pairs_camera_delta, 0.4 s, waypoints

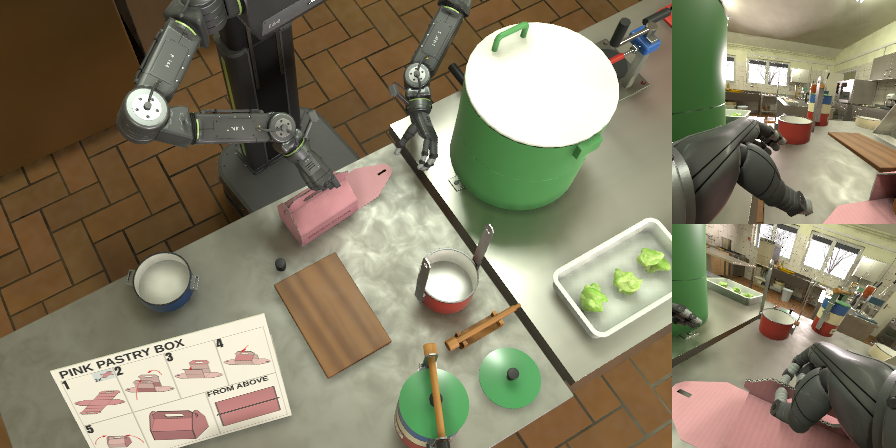R -6 -103 1722, 37 28 89, 51 73 -44, 0, tips 15 30 90, 17 42 92, 6 37 53, -8 35 48, -18 34 44. L 181 -162 1788, -43 87 23, -65 -48 59, 70, tips 13 2 105, 18 -81 106, 4 -81 105, -11 -81 102, -23 -81 89. Base. Camera 1628, -1 -44 -90

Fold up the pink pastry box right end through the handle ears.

R: position x=-14 y=+3 z=-12 rotation rx=+2.0 ry=+2.9 rz=-1.5 thumb thumb_x=+1 thumb_y=+3 thumb_z=-2 index index_x=+0 index_y=-4 index_z=-3 middle middle_x=+0 middle_y=+0 middle_z=+0 ring ring_x=-1 ring_y=+1 ring_z=+0 little little_x=+0 little_y=+1 little_z=+0 | L: position x=+1 y=+11 z=+23 rotation rx=+0.0 ry=-0.1 rz=+0.0 grip=-1 thumb thumb_x=+0 thumb_y=+0 thumb_z=+0 index index_x=+0 index_y=-1 index_z=+0 middle middle_x=+0 middle_y=+0 middle_z=+0 ring ring_x=+0 ring_y=+0 ring_z=+0 | base forward=+0 left=+0 turn_left=+0.0
